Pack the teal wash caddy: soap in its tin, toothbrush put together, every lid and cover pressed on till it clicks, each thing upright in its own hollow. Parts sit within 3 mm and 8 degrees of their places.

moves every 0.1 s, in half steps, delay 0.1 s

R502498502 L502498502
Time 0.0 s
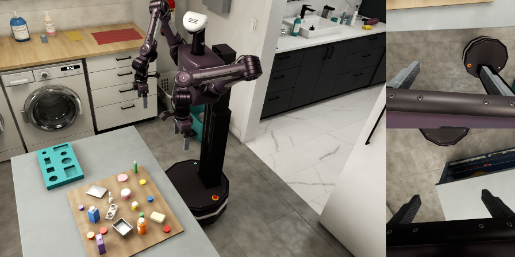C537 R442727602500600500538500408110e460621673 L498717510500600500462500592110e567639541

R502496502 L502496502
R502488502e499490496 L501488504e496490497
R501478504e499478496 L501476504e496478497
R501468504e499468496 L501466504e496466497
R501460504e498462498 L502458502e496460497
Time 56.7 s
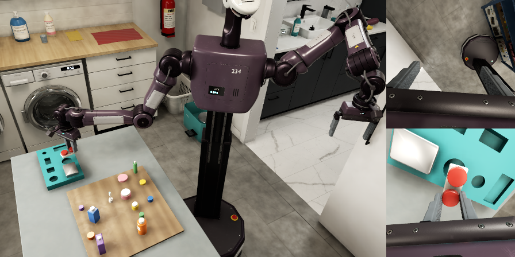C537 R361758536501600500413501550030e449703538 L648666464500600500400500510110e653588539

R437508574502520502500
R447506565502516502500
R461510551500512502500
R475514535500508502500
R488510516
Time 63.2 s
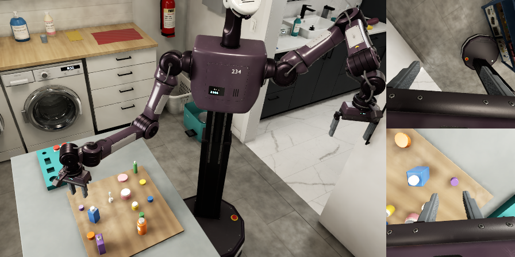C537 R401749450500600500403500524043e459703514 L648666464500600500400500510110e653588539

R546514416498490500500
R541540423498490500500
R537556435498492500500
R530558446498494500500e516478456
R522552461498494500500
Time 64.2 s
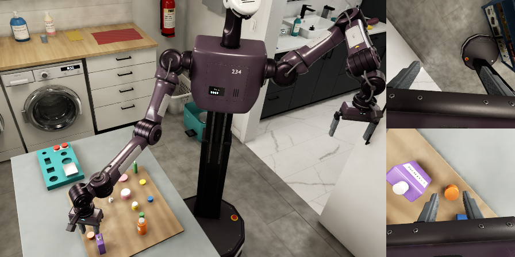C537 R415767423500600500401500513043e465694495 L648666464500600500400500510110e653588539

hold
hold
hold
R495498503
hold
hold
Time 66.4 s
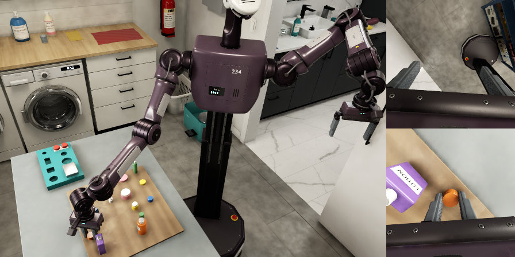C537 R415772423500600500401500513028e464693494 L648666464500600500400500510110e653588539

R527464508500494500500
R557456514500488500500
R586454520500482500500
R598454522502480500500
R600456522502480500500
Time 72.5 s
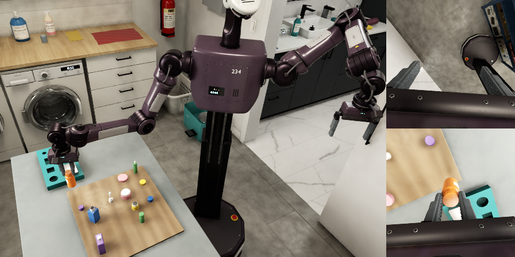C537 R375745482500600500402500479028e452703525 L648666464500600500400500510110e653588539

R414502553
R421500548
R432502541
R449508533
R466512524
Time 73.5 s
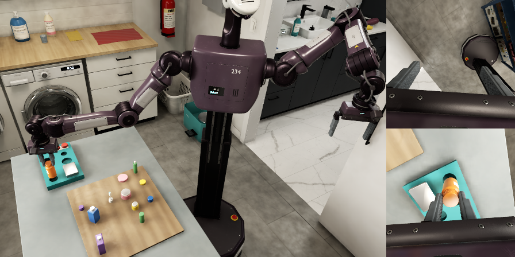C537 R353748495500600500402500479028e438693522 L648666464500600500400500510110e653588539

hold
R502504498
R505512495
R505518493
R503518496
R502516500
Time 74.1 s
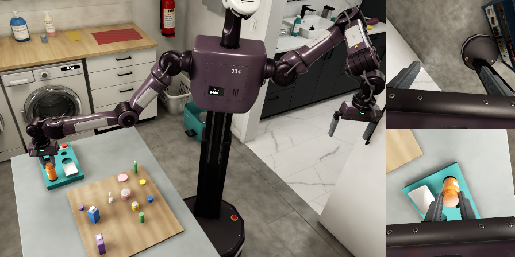C537 R353751493500600500402500479028e438692521 L648666464500600500400500510110e653588539

R502518502498500500500
R502518502
R502514502
hold
R502500502
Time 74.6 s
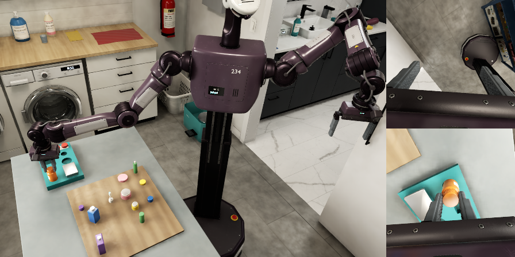C537 R353756493500600499402500479028e438692521 L648665464500600500400500510110e653588539

hold
hold
R502500502500500500510
hold
hold
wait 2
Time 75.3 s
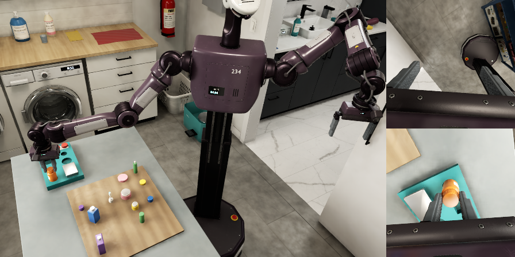C537 R353756494500600499402500479038e438692521 L648666464500600500400500510110e653588539

hold
R502494500
R504476499
R511458493502500500500
R534458472
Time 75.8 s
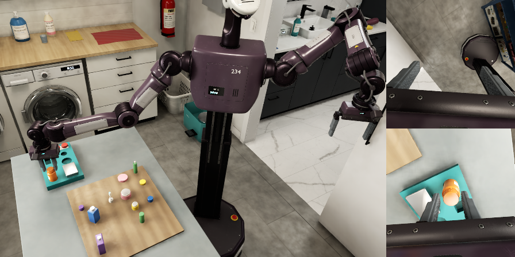C537 R354751493500600500402500479038e439693521 L648665464500600500400500510110e653588539

R561474450500500500497
R575500440
R578522436
R578534434
R576536436500498500500
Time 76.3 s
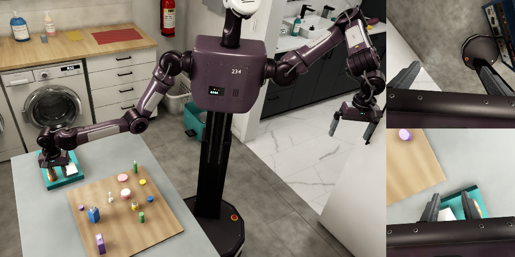C537 R373753476500600500402500479035e451701519 L648666464500600500400500510110e653588539

R576534436
R575534438
R569530441
R559528450e528506490
R541530465
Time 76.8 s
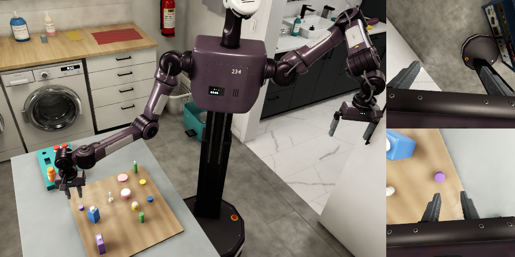C537 R392762459500600501402500479035e461704516 L648666464500600500400500510110e653588539

R525530481
R509518493
hold
hold
hold
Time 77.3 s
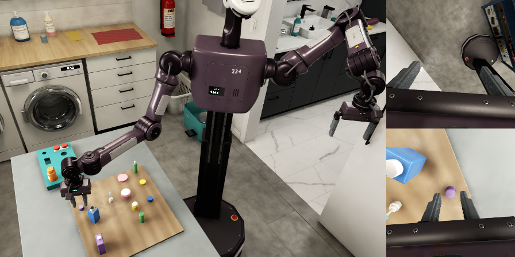C537 R396767456500600500402500479035e463704515 L648666464500600500400500510110e653588539

hold
hold
R502498502
hold
R502498502
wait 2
R500514502
R500530502
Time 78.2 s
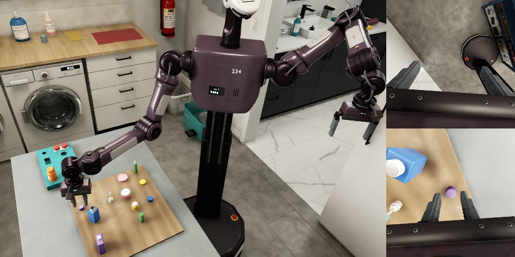C537 R396768456500600500402500479035e463704515 L648666464500600500400500510110e653588539

R500528502
R500516502
R502506502
hold
hold
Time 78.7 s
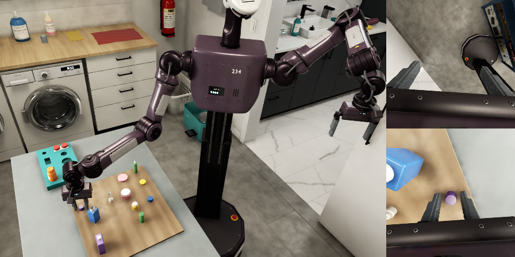C537 R396772456500600500402500479035e463704514 L648666464500600500400500510110e653588539

R500500502500500500465
hold
hold
hold
hold
hold
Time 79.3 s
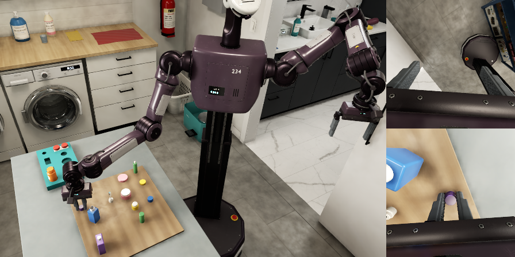C537 R396772456500600500402500479020e463704513 L648666464500600500400500510110e653588539

R500494502
R504476499
R509456491
R520436474
R532422458500498500500
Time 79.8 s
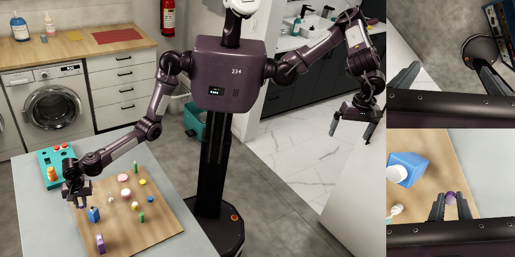C537 R398763453500600500402500479020e463704514 L648666464500600500400500510110e653588539

R542424445
R547438436500498498500
R553460427500498498500
R557478421500498500500
R560488419498498500500
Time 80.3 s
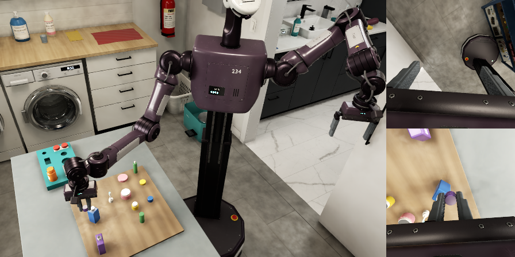C537 R412749434500600501403500476020e462700506 L648666464500600500400500510110e653588539

R560490419498496500500
R557490425
R549492436
R537502453498498500500
R525508467
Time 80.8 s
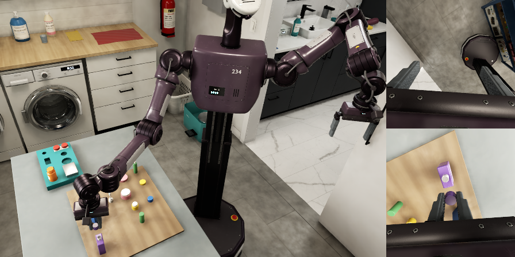C537 R426748414500600500403500474020e466693494 L649666464500600500400500510110e653588539

R512506484
hold
hold
hold
hold
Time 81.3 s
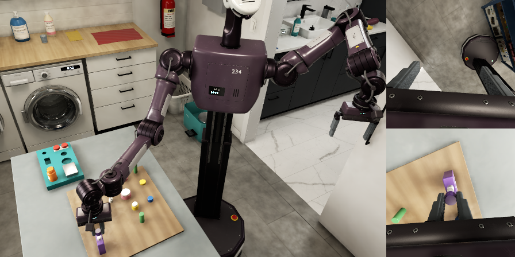C537 R428749412500600500403500474020e467692492 L648666464500600500400500510110e653588539

hold
R497500504
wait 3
R501508496
R501518492
R503518494
R502516500
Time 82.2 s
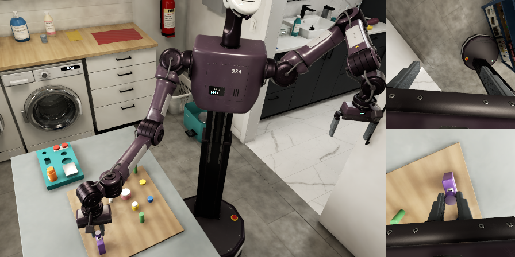C537 R428752411500600500403500474020e468690490 L649666464500600500400500510110e653588539

R499516504
R499516504
R499524504
R500524502
R500516502
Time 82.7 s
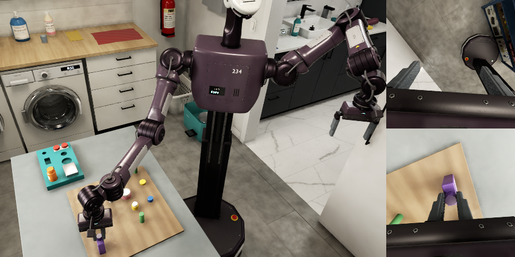C537 R428756411500600500403500474020e468690489 L649666464500600500400500510110e653588539

R499518504
R499508504
R499494504
R500484502
R500474502
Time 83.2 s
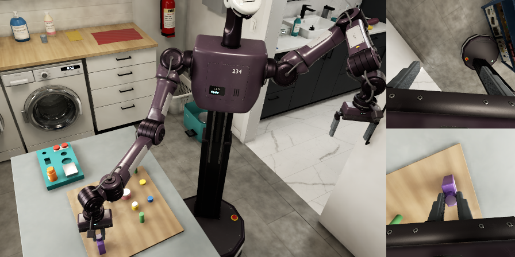C537 R428755411500600500403500474020e468690490 L648666463500600500400500510110e653588539

R499478506
hold
hold
hold
hold
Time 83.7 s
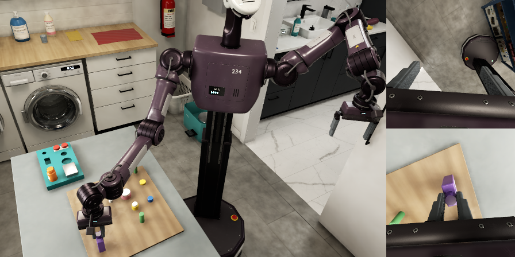C537 R428752411500600500403500474020e468691490 L649666464500600500400500510110e653588539

hold
R500478502
R499456504
R499436504
R499424504
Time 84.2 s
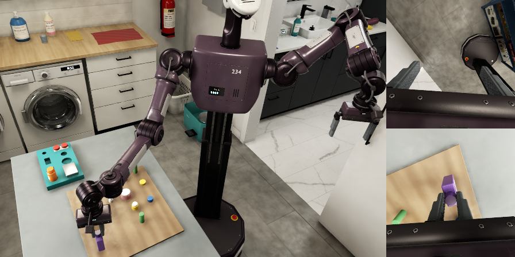C537 R428746411500600500403500474020e467691491 L648666464500600500400500510110e653588539

R499420504
R499426504
R500454502
R498484502
hold
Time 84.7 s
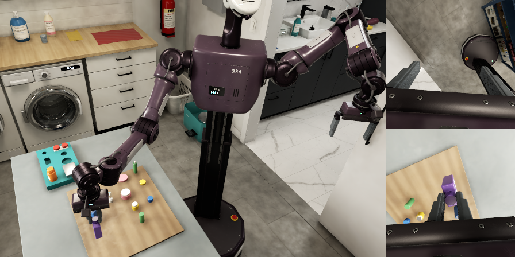C537 R428729411500600500403500474020e462689491 L648666464500600500400500510110e653588539

hold
hold
B494495498
B483487495
B471478492
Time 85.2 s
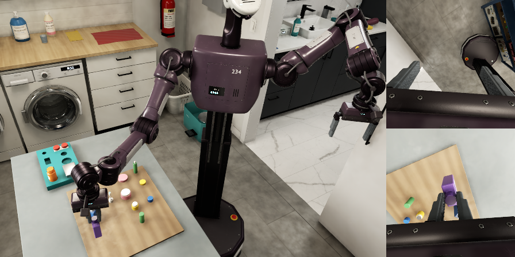C537 R426730413499600500403499475020e460689495 L647667465499600501401499511110e651588542

B463472490
B458468489
B458468489
B463472490
B472478492
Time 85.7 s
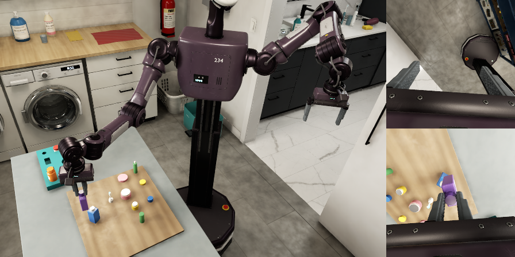C537 R404729445500600499402500479020e444689522 L627665488500600500401500515110e637588561

R510500489 B483487495
hold
hold
hold
hold
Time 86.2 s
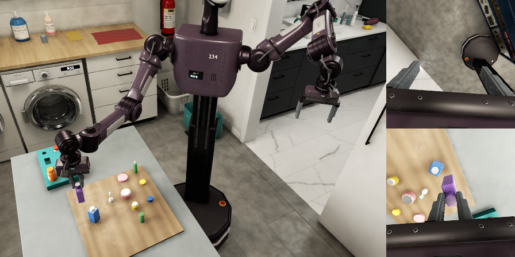C537 R403730448500600500402500479020e441689526 L625666489500600501401500515110e634588564

hold
hold
hold
hold
hold
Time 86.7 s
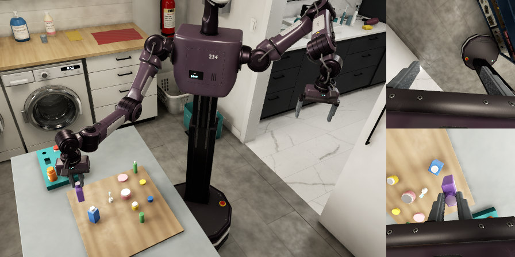C537 R402729450500600500402500479020e441689527 L624665490500600500401500515110e634588565

hold
hold
R485498524
R466500544500498500500
R445502563500496500500
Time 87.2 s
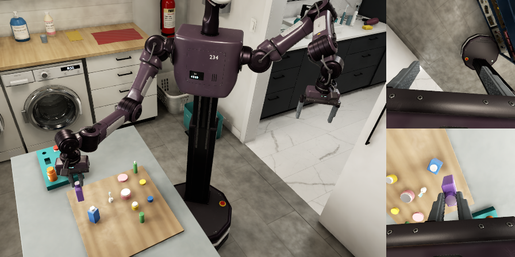C537 R399730453500600500402499479020e439691530 L625666490500600500401500515110e634588565

R431502575500494500500
R428502581500494498500
R428502581500494498500
R428502581500494500500
R430504583
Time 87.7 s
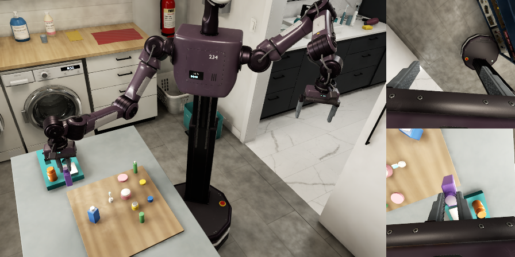C537 R379731474500600499404500473020e433696542 L625666490500600500401500515110e634588565

R430502583502496502500
R428502581502494500500
R428502581500494500500
R428504581500494500500
R430506581500494500500
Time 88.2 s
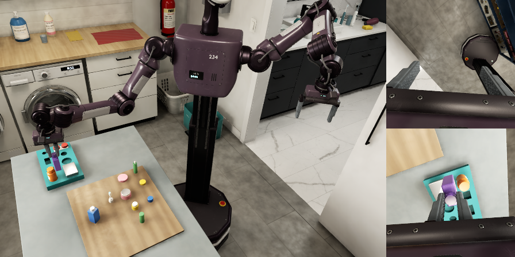C537 R359732497500600500405500468020e427696550 L625666490500600500401500515110e634588565

R432512581500496502500
R435528578502496502500
R437540572502494500500
R445544563
R452540554500496502500
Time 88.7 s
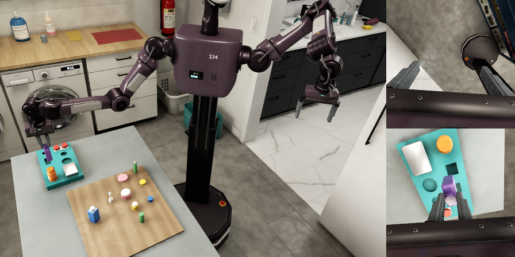C537 R340741517501600500407501464020e421693554 L624665490500600500401500515110e634588565

R466536540
R480528526
R492516513
hold
hold
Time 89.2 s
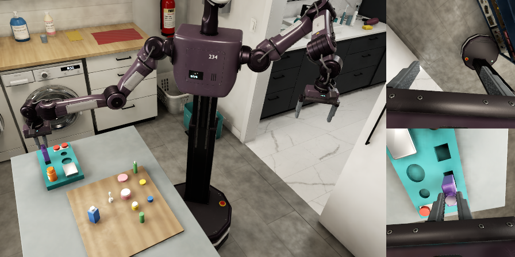C537 R335748523500600500407500462020e419691554 L624665490500600500401500515110e634588564

hold
hold
R504496503
hold
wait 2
R505508497
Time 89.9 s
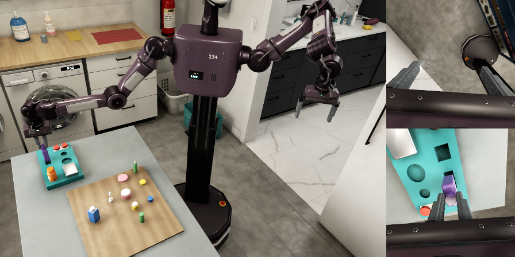C537 R335747523500600500407500463020e419692554 L624666490500600500401500515110e634588564

R507518495
R505518497
R502516498
R502518500
R504520503
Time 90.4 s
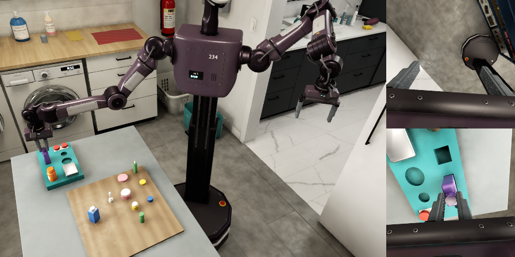C537 R336752522500600500407500463020e419691553 L624666490500600500401500515110e634588564

R504516503
R502510502
hold
hold
R502500502500500500510
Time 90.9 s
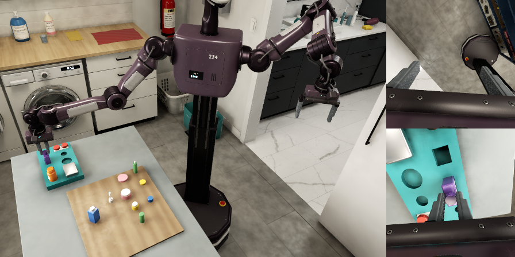C537 R336756522500600500407500463020e419691553 L625666490500600500401500515110e634588564

hold
hold
hold
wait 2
R502492502
R504474503
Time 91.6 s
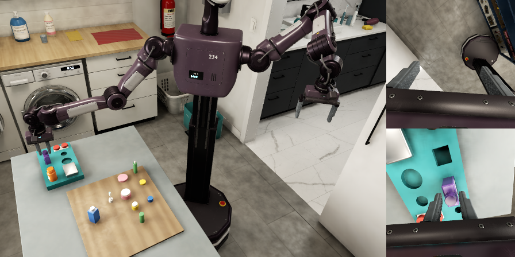C537 R336756522500600500407500463030e419691553 L624666490500600500401500515110e634588564

R510456499
R535450495
R564454489500500500531
R587478484
R599502482
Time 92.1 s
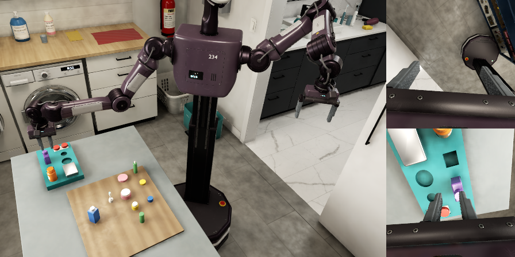C537 R345745520499600500407499462030e428699558 L624665490500600500401500515110e634587564

R602516480
R600520480
R601522482
R599522482e563526529
R599522482
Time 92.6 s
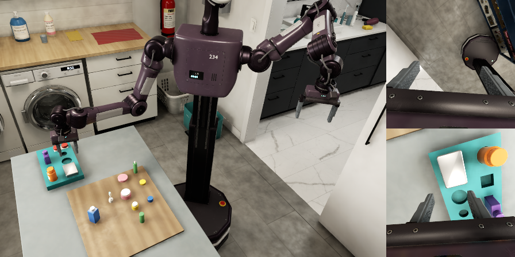C537 R373750514499600500407499463061e446709567 L625666490500600500401500515110e634587564

R599522482
R598522481
R596520481
R598520481
R598522481498498498500
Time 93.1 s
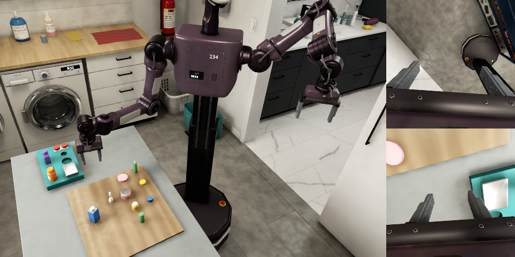C537 R401756508499600500407499463061e458712577 L625666490500600500401500515110e634587564

R598522481
R596520481
R585520484
R572524488
R546532492
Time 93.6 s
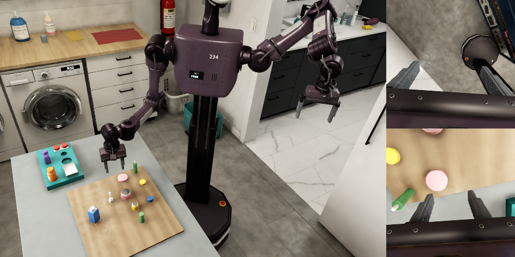C537 R427762503500600500408500462061e463712583 L625666490500600500401500515110e634587564

R521534497
R506520499
R500506502500500500500
hold
hold
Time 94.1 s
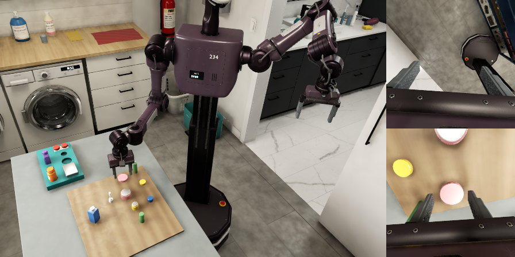C537 R431768502500600500408500462061e466712582 L625666490500600500401500515110e634587564

hold
hold
R496500501
hold
R496500501 L497498504
hold
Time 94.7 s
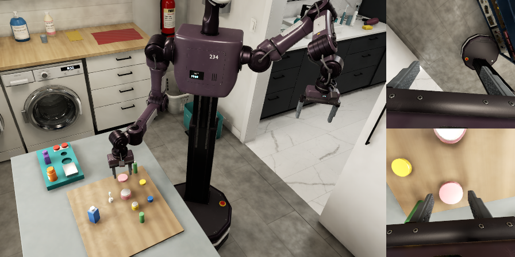C537 R431768502500600500408500462061e466712582 L625666490500600500401500515110e634587564

hold
hold
R499514504
R499526504
R500524502
